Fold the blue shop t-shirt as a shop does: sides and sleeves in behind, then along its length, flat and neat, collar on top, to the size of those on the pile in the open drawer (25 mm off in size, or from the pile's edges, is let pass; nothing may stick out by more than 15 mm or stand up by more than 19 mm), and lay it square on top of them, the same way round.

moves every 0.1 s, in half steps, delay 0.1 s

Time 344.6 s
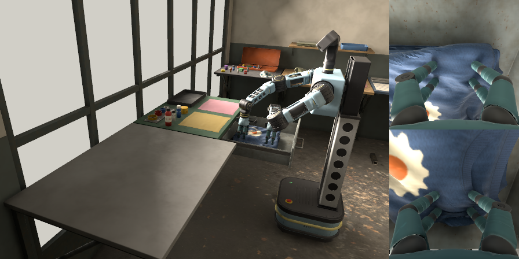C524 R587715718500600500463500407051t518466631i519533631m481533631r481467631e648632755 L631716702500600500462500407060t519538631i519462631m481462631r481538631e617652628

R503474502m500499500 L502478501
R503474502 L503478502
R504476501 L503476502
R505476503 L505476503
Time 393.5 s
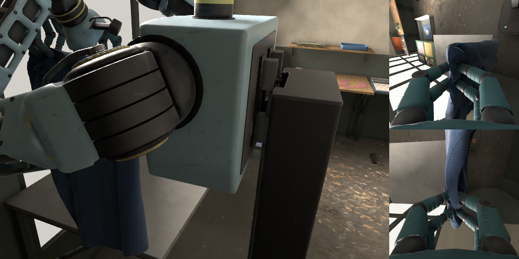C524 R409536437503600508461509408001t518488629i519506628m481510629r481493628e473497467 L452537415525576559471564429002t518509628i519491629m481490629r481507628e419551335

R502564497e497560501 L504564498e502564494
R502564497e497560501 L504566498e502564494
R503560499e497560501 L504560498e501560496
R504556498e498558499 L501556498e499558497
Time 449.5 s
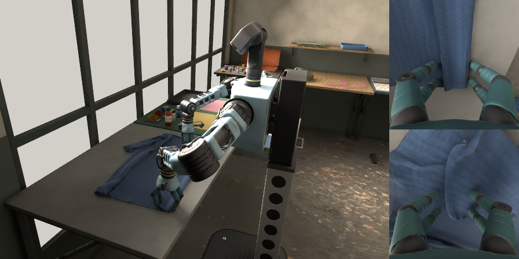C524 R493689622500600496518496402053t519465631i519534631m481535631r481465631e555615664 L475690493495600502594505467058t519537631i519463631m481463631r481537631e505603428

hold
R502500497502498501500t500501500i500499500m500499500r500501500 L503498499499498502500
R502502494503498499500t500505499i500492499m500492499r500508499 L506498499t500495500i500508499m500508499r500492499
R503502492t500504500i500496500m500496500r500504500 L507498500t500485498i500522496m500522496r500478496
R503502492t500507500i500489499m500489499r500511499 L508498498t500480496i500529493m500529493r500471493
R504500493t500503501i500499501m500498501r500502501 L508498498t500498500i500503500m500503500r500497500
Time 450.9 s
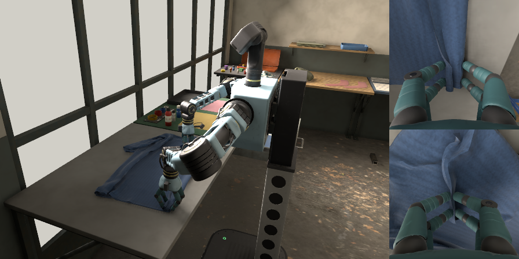C524 R494689619501600498519498402001t519489626i519506625m481508626r481491626e554616663 L478690492495600501594505468025t519521631i519480631m481480630r481520630e506602427

R504498493t500500502i500501502m500497501r500503501 Lt500489496i500517494m500517494r500483494
Rt500499502i500503502m500499501r500501501 L508500498t500488496i500517493m500517493r500483493
Ri500504502m500501501r500500501 L504500498t500494498i500509497m500509497r500491497
R501500498t500498501i500504502m500501501r500499501 Lt500499501i500500501m500501501r500498501
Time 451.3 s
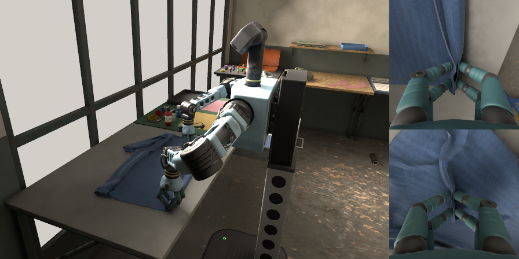C524 R494689618501600498519498402004t519488629i519508628m481509628r481491628e554616663 L479690492495600501594505468003t519512628i519492627m481491627r481510627e507601427

Ri500503502m500502501r500498501 Lt500501502i500498502m500499502r500501502
Rt500498501i500503502m500502501r500498501 Lt500502502i500497502m500498502r500501502
Rm500503501r500497501 Li500497502r500501501
Ri500502501 Lr500501501
Ri500502501m500502501r500498501 Li500498501m500499501
Lr500501501
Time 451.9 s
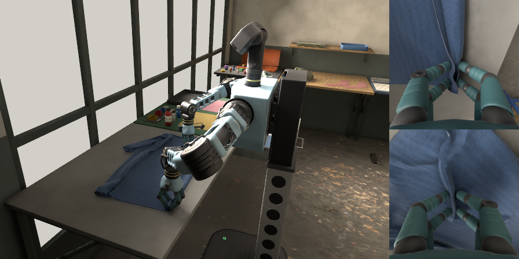C524 R494689618501600498519498402012t519485631i519513630m481513630r481487630e554616663 L479690492495600501594505468010t519514630i519488630m481487631r481513630e507601427

Lm500499501
Rt500499501 Lr500501500
Ri500501500 Li500499501m500499500
hold
Rt500501500i500499500m500499500r500501500 Li500501500m500501500r500499500
Rt500505498i500494498m500494498r500506498 Lt500496499i500506498m500506498r500494498
Rt500506498i500492498m500492498r500508498 Lt500493498i500510496m500511496r500489496
Ri500494498m500494498r500506498 Li500509496
Rt500504499i500494498m500494498r500506498 Lt500494498i500510496m500511496r500490496
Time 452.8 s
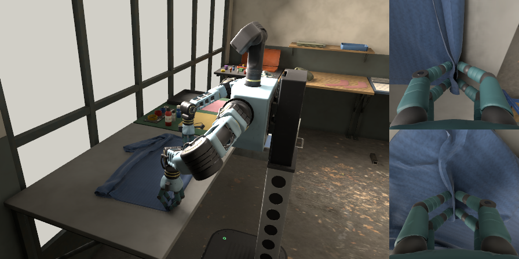C524 R494689618501600498519498402000t519490629i519507629m481508629r481491629e554616663 L479690492495600501594505468002t519510629i519492629m481491630r481509629e507601427

Rt500511495i500483491m500482491r500519490 Lt500486493i500522488m500523487r500478488
Rt500520488i500471480m500469479r500532479 Lt500477487i500533476m500535475r500466476
Rt500524485i500466474m500464473r500536473 Lt500476485i500535473m500536472r500465473
Rr500536472
Lr500465473
Lm500536472
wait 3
R502494501 L502496501
R500492500 L500492500501500498500
R500488500 L499488502
R499486502 L497486501499502497500
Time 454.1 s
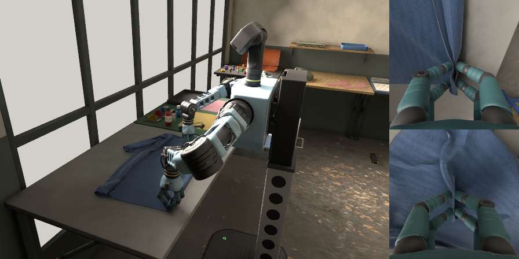C524 R494688618501600498519498402000t519491629i519507629m481508629r481492629e554616663 L479689492495600502595505468000t519509629i519492629m481491630r481508629e507601427

R497482501499502502500e499490502 L496484502498502496500
R496482502e496484502 L494482501499502494500
R493482503e496486502 L493482503499500494500
R493484503498502499500e494490501 L491484503499500494500
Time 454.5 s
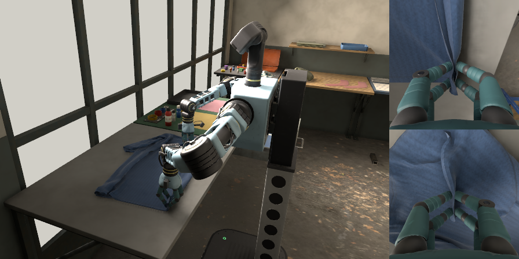C524 R493686618500600497518497402000t519491629i519507629m481508629r481492629e553614664 L478686492498600501594502467000t519509629i519492629m481491629r481508629e507601427

R491486503e496498499 L489486505
R491488503500502500500e494498498 L487488505498500496500
R488490504500502500500 L484490506498500496500
R485490504 L481490507499500494500
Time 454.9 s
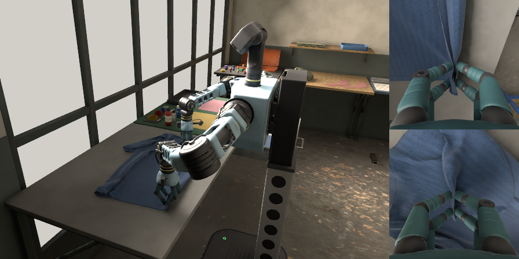C524 R491684619501600497517497402000t519491629i519507629m481508629r481492629e553613663 L476684493500600500594500467000t519509629i519492629m481491629r481508629e505602428

R482492505500502500500 L478490507499500494500
R479492505 L477490509
R477492506499504502500 L477492509498500496500
R476492508 L474494509
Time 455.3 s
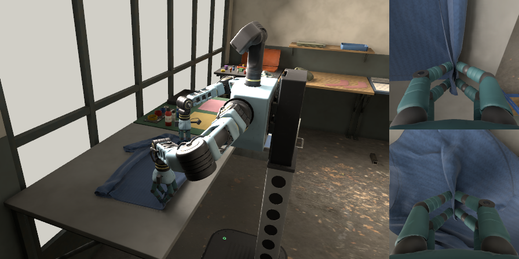C524 R488683620501600497516497401000t519491629i519507629m481508629r481492629e551613663 L472683494503600499594497467000t519509629i519492629m481491629r481508629e502604429

R474494506 L474494509498500496500
R474496506 L473496508
R474496506502502501500 L474496509
R476498508 L476498508499500497500
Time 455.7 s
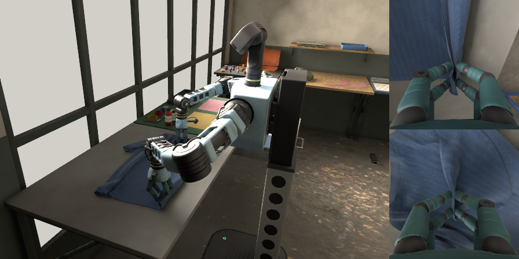C524 R484682621500600496515496401000t519491629i519507629m481508629r481492629e548613662 L468682496505600498594495467000t519509629i519492629m481491629r481508629e499606431

R479498505 L477498509
R482498505 L481498507
R489498505 L487498505
hold
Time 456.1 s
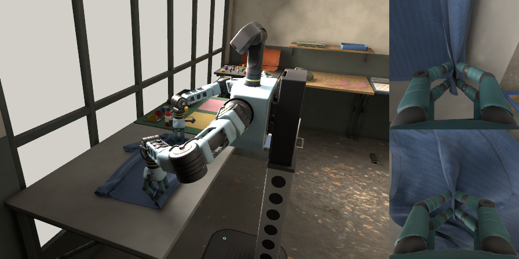C524 R480682622500600497514497401000t519491629i519507629m481508629r481492629e546613661 L465682497506600498594493467000t519509629i519492629m481491629r481508629e497608433

hold
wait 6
R499498502498500499500 L500500500499502497500
R495498504496500499500 L497500501498502496500
R489500505494500498500 L493500503497500493500
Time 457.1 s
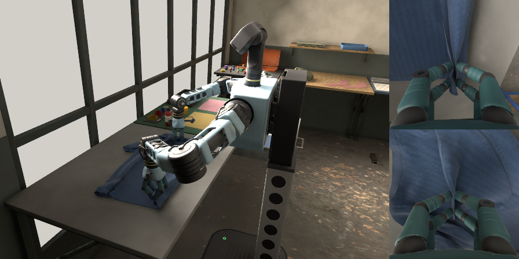C524 R480682622500600496514496401000t519491629i519507629m481508629r481492629e546613661 L464682497507600498594493467000t519509629i519492629m481491629r481508629e497609433

R487502505491498499500 L492500504496500492500e480506515
R486502507489498498500 L491502503495500489500
R486502507488498499500 L491502503495500489500
R483504508487498498500 L491504503496500488500
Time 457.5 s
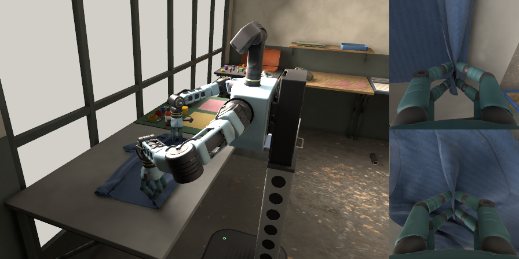C524 R478682623501600492515491401000t519491629i519507629m481508629r481492629e545614660 L463683497511599496594488467000t519509629i519492629m481491629r481508629e494610436

R483504508487498498500 L489504505496500488500
R483504508485498497500 L489506505495500487500
R483506508485498497500 L487506505495500487500
R484506509484498499500 L488506504495500487500
